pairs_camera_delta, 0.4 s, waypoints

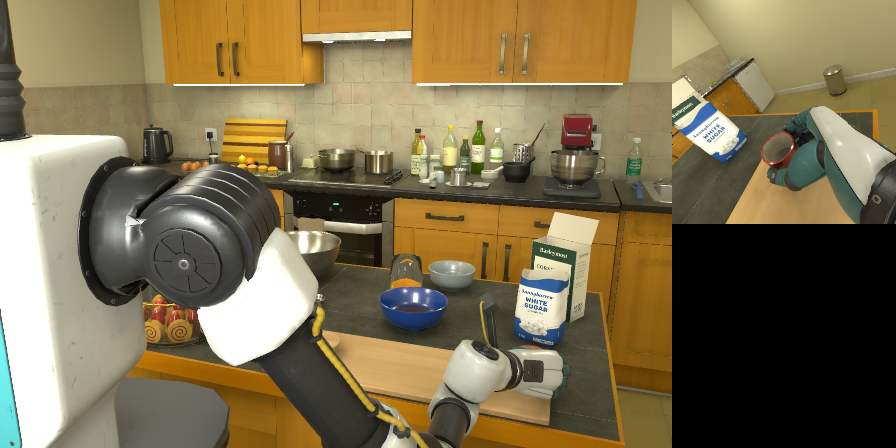R 347 241 1029, 20 19 96, 98 4 -21, 45, tips 15 15 124, 21 75 125, 4 76 125, -13 74 122, -27 72 109. Base. Camera 557, -1 -97 -25

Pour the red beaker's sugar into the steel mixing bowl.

position x=+10 y=-42 z=-14 rotation rx=-0.3 ry=-1.1 rz=-1.0 grip=-15 thumb thumb_x=+1 thumb_y=+22 thumb_z=-4 index index_x=+0 index_y=-13 index_z=-2 middle middle_x=+1 middle_y=-9 middle_z=-2 ring ring_x=+0 ring_y=-4 ring_z=-1 little little_x=+0 little_y=-2 little_z=+0 | base forward=+0 left=+0 turn_left=+0.0
